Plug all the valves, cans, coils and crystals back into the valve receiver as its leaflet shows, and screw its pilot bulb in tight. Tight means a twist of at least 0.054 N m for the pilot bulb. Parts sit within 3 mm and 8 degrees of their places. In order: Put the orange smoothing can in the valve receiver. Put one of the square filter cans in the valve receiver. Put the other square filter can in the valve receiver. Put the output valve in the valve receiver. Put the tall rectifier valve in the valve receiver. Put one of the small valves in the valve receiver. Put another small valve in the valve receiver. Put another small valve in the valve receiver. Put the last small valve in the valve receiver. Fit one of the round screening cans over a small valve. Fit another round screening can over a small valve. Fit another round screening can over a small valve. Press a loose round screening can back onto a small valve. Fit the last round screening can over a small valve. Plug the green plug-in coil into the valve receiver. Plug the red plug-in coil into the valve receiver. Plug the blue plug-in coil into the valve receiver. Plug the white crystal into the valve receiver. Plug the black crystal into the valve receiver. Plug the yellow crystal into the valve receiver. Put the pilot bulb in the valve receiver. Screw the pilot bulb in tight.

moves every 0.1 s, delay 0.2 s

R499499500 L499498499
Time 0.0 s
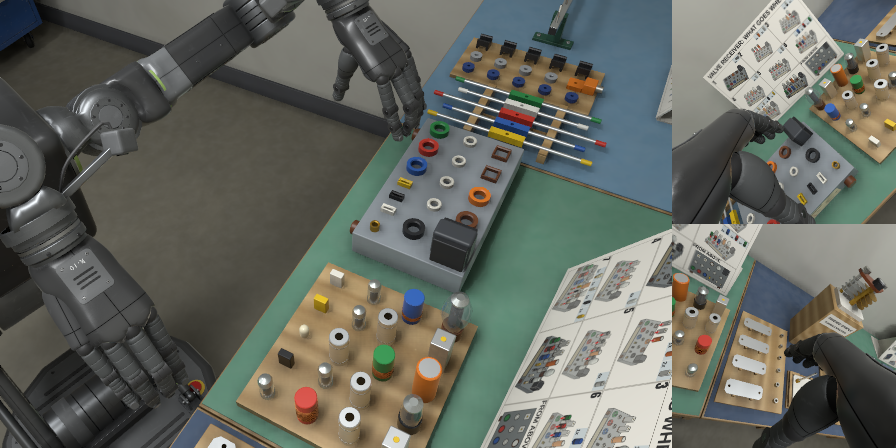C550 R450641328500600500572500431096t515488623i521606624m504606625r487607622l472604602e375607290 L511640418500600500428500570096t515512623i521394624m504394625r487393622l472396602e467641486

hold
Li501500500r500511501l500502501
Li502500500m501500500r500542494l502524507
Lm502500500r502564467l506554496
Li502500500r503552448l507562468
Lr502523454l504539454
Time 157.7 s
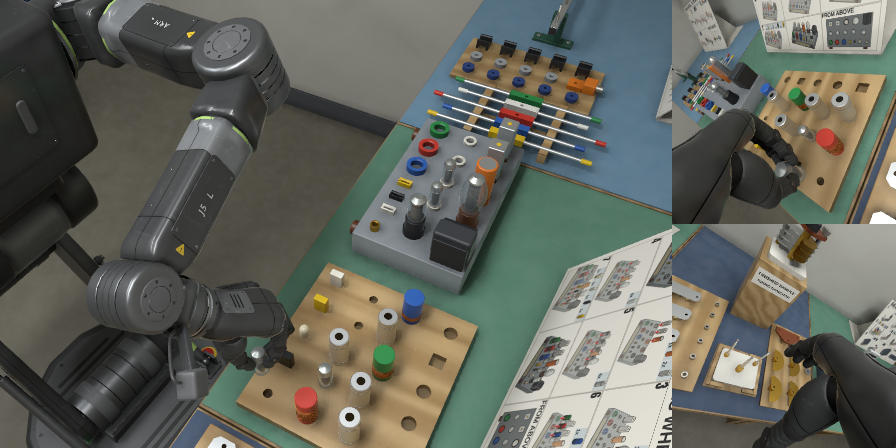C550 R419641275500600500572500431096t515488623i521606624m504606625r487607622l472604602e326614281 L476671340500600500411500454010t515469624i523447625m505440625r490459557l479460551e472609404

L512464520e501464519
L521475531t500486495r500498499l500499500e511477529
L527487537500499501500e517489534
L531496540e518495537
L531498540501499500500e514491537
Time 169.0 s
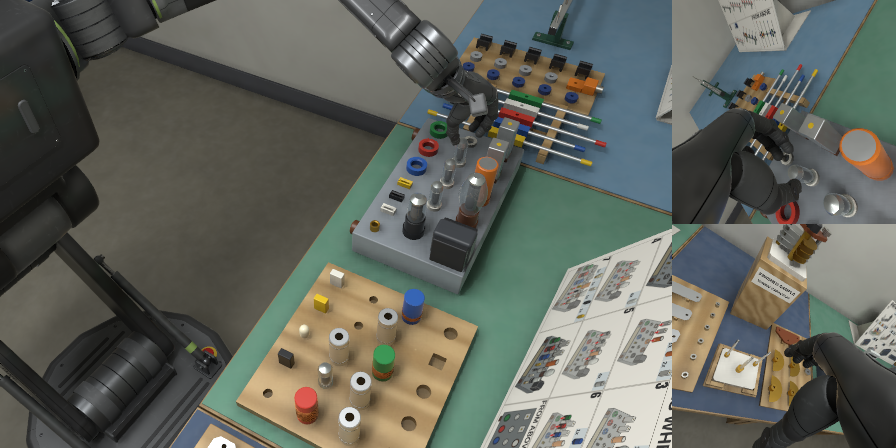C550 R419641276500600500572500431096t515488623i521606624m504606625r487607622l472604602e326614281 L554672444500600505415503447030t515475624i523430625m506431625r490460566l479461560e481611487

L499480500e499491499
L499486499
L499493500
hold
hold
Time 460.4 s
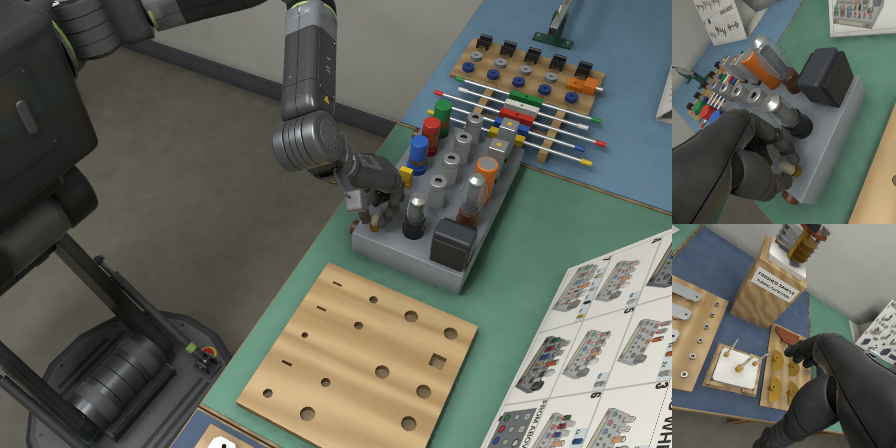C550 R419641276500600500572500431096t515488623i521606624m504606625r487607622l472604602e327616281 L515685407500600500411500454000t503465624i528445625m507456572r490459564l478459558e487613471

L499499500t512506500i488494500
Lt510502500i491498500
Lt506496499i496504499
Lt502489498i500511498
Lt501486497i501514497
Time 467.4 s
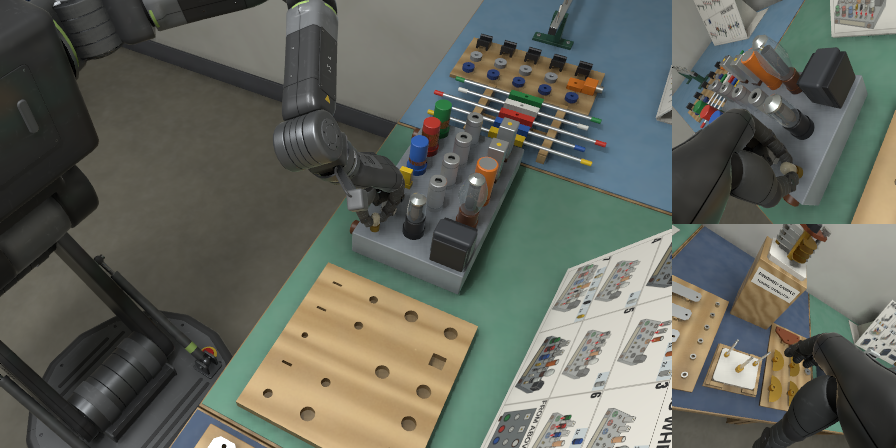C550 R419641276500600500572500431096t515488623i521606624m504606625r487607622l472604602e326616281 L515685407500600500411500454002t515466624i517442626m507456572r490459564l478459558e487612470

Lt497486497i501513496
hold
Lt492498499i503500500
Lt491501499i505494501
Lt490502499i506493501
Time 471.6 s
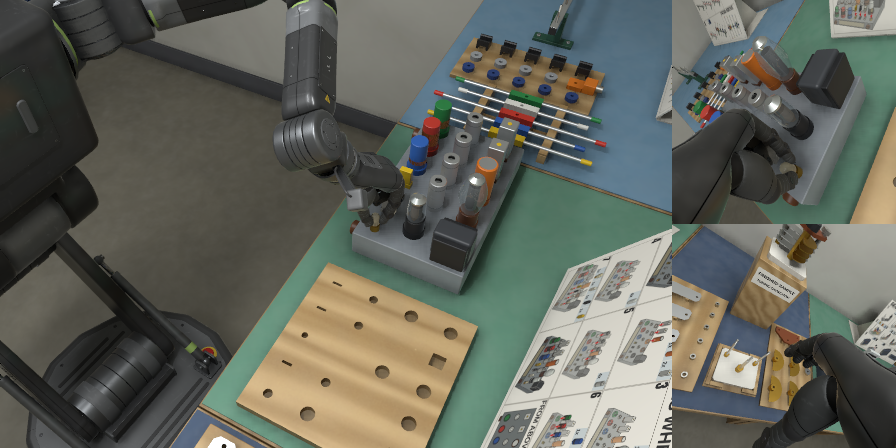C550 R419641275500600500572500431096t515488623i521606624m504606625r487607622l472604602e326616281 L515685406500600500411500454000t513465625i522446625m507456572r490459564l478459558e487612470

Lt490501499i505493501
Lt490502499i505492502
Lt497503499i502492501
Lt505506500i495493501
L499499500t511507500i489494500
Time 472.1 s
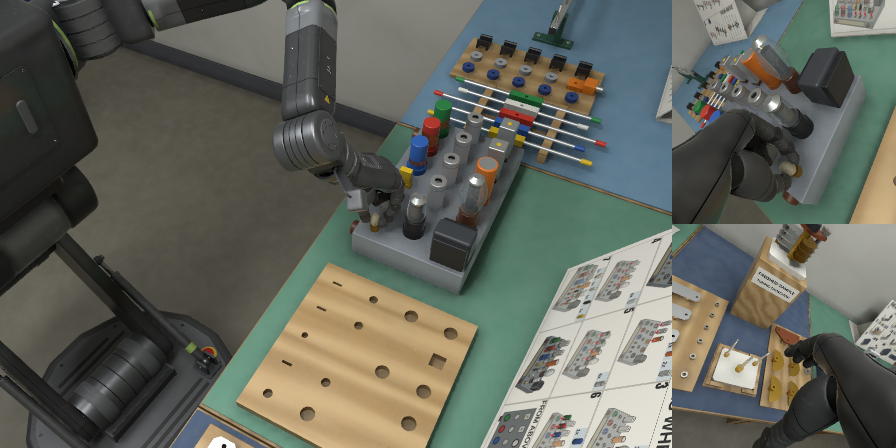C550 R419641276500600500572500431096t515488623i521606624m504606625r487607622l472604602e327616281 L515685407500600500411500454000t503465624i527444625m507456572r490459564l478459558e487613471

Lt512505500i489496500
Lt508499499i493502499
Lt504492498i499509498
Lt502486497i502514497
Lt498487498i502513497
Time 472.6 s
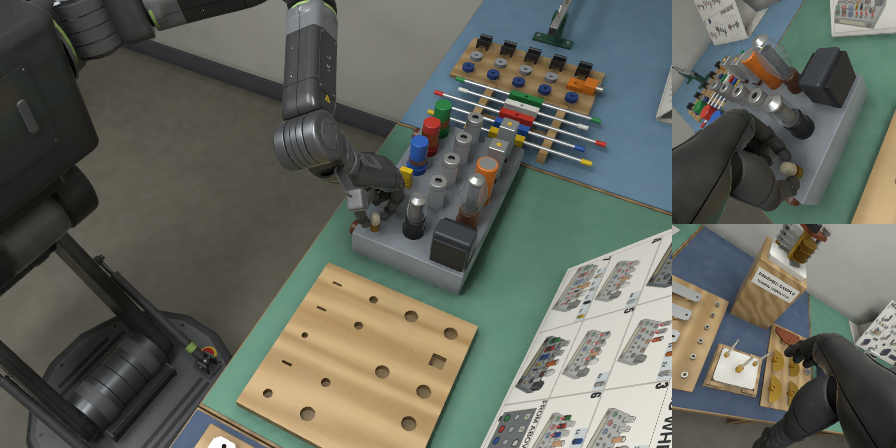C550 R419641276500600500572500431096t515488623i521606624m504606625r487607622l472604602e326616281 L515685407500600500411500454008t516470624i515439625m507456572r490459564l478459558e487613470

hold
Li502512496
Lt498488497i503513496
Lt498488496i504513495
Lt497487496
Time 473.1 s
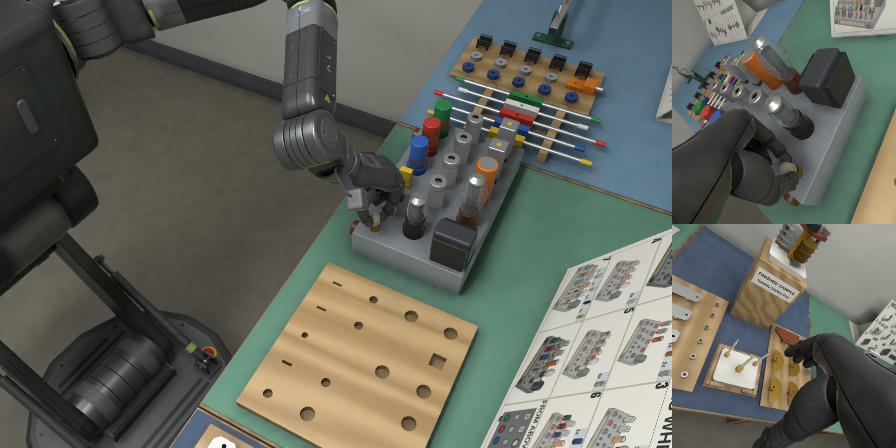C550 R419641276500600500572500431096t515488623i521606624m504606625r487607622l472604602e326616281 L515685407500600500411500454002t515466624i516442626m507456572r490459564l478459558e487612470

Lt497486497i503513496
hold
Lt498486497i501513496
Lt493498499i503500500
Lt490500499i504497500
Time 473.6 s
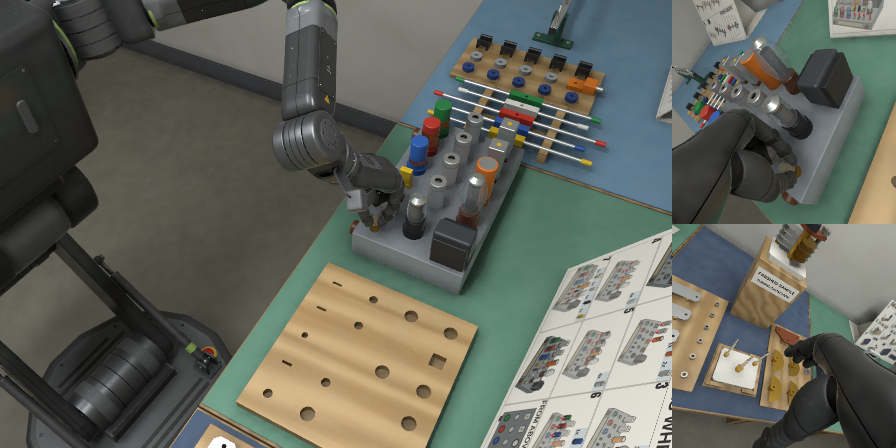C550 R419641275500600500572500431096t515488623i521606624m504606625r487607622l472604602e326616281 L515685406500600500411500454000t512464625i523448625m507456572r490459564l478459558e487612470

Lt490502499i506493501
Lt495502499i503494501
Lt503505500i497494501
Lt509507500i490494500
Lt512506500i488495500
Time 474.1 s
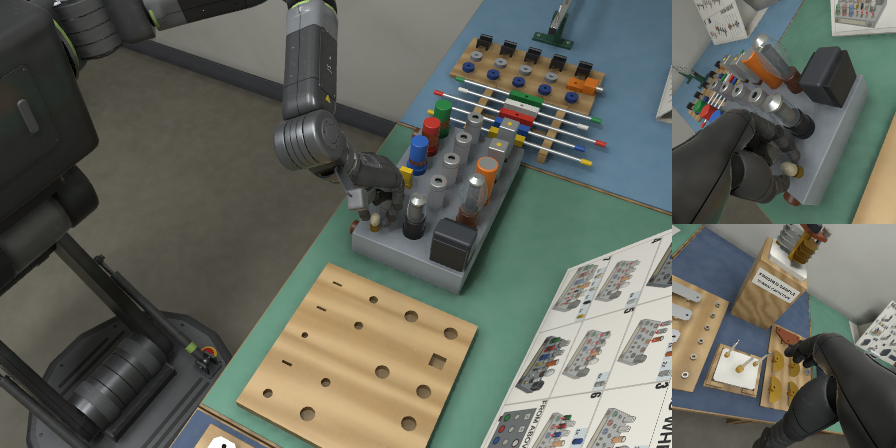C550 R419641276500600500572500431096t515488623i521606624m504606625r487607622l472604602e327616281 L515685407500600500411500454002t504466624i527442625m507456572r490459564l478459558e487613471

Lt510501500i492499500
Lt505494499i497505499
Lt502488498i501512498
Lt501486497i502514497
Lt498489497
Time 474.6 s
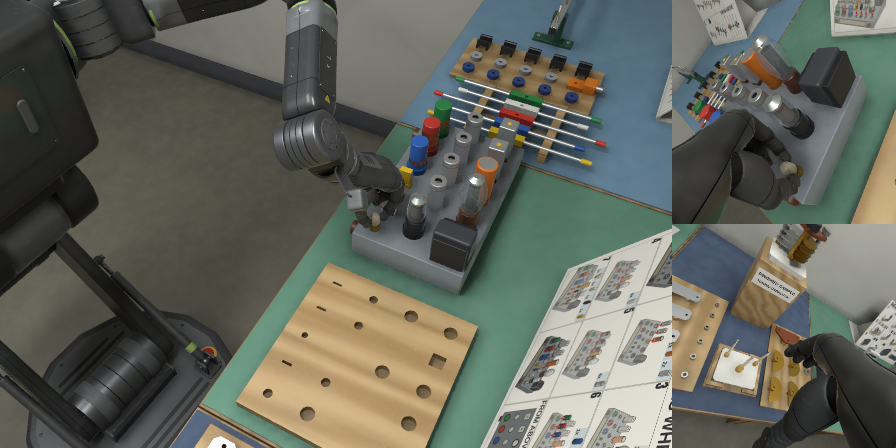C550 R419641276500600500572500431096t515488623i521606624m504606625r487607622l472604602e326616281 L515685407500600500411500454004t516467624i516441625m507456572r490459564l478459558e487613470

Lt498489497i502512496
Lt498488497
Lt497488496i503513495
Lt498487497i504513496
Lt497486497
Li503513496
Lt498486497i501513496
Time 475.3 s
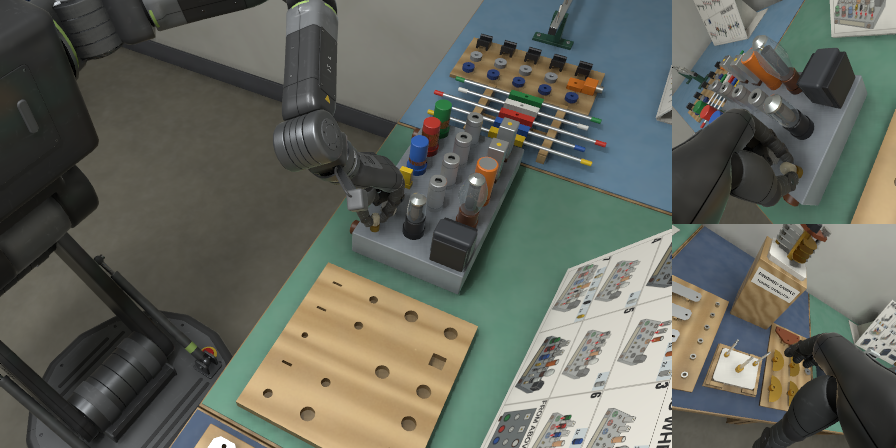C550 R419641275500600500572500431096t515488623i521606624m504606625r487607622l472604602e326616281 L515685406500600500411500454001t514466624i520443626m507456572r490459564l478459558e487612470

hold
Lt492499499i503498500
Lt490502499i506493501
Li505492501
Lt498504499i500492501
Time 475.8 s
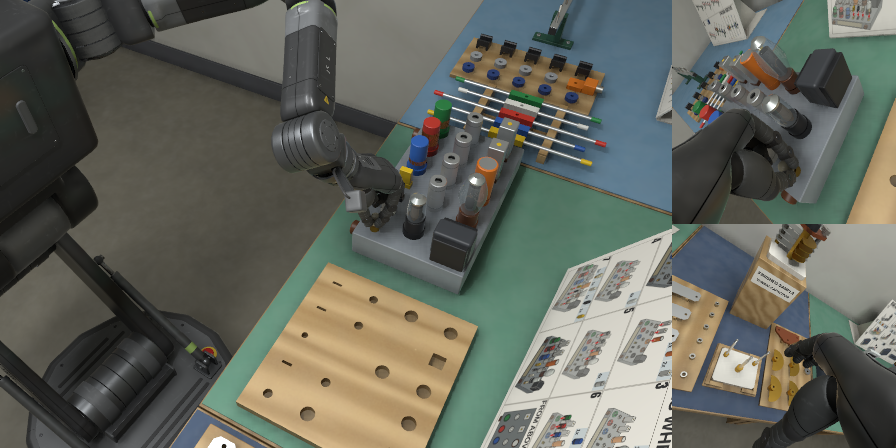C550 R419641275500600500572500431096t515488623i521606624m504606625r487607622l472604602e326616281 L515685406500600500411500454000t510464625i524450624m507456572r490459564l478459558e487612470

Lt506506500i493493500
Lt512506500i489494500
Lt511503500i490497500
Lt507498500i495503500
Lt503491498i499510498
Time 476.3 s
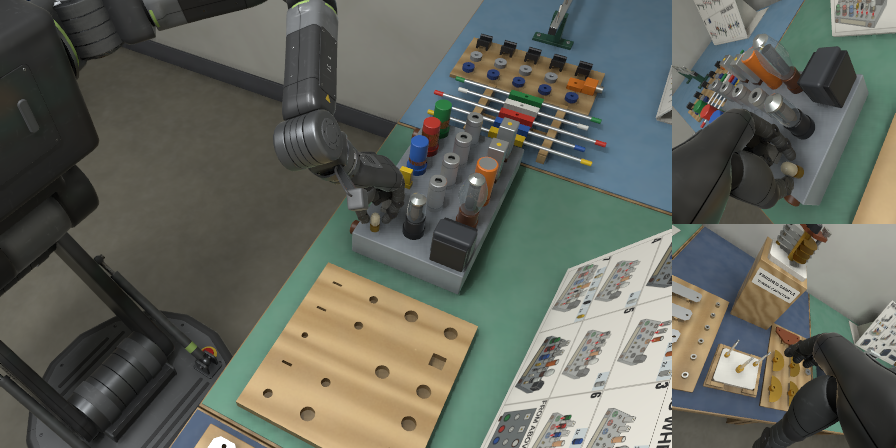C550 R419641276500600500572500431096t515488623i521606624m504606625r487607622l472604602e327616281 L515685407500600500411500454008t512470624i519438625m507456572r490459564l478459558e487613471

Lt501486497i502514497
Lt498488497i502513497
hold
Lt498489497i502512496
Lt498488497i503512496
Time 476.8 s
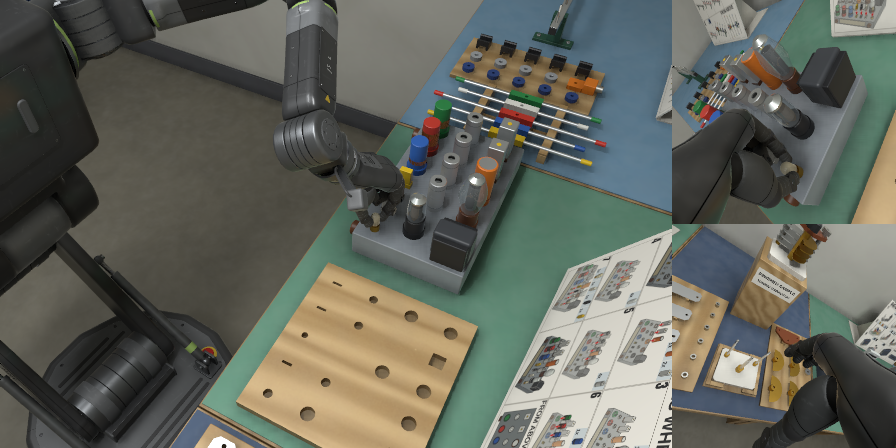C550 R419641276500600500572500431096t515488623i521606624m504606625r487607622l472604602e326616281 L515685407500600500411500454003t515467624i516442626m507456572r490459564l478459558e487612470

Lt498487497
Lt497486497i503513496
Li503513496
Lt497486497
Li501513496
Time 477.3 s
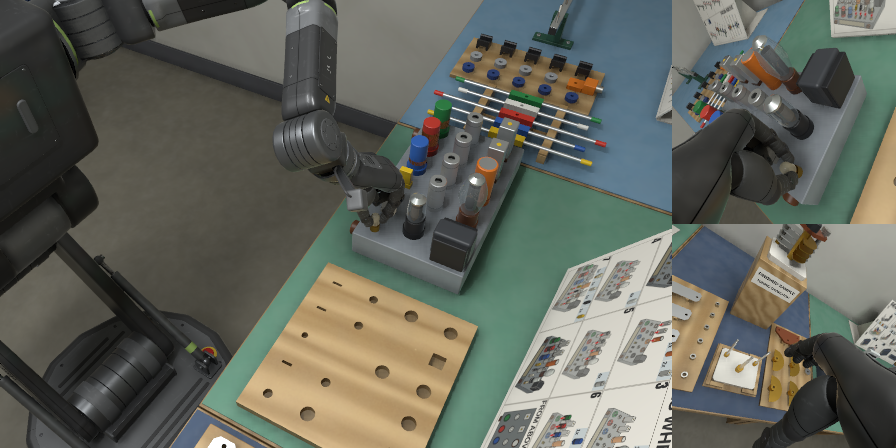C550 R419641275500600500572500431096t515488623i521606624m504606625r487607622l472604602e326616281 L515685406500600500411500454001t514465625i520443626m507456572r490459564l478459558e487612470

Lt492498499i503500500
Lt491501499i505497500
Lt490502499i505494501
Lt496503499i502493500
Lt504505500i496493500
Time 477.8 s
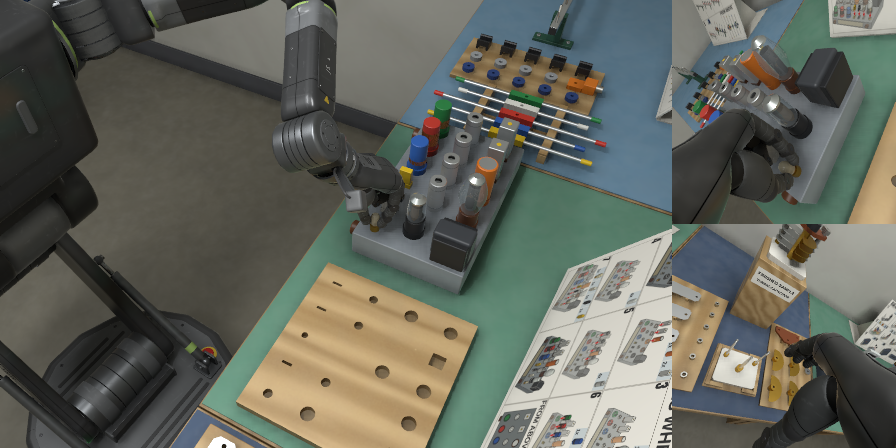C550 R419641275500600500572500431096t515488623i521606624m504606625r487607622l472604602e327616281 L515685407500600500411500454000t504465624i527446625m507456572r490459564l478459558e487613470

Lt510506500i490493500
Lt512505500i489495500
Lt509500500i493501500
Lt505493499i498508499
Lt502487498i501513498
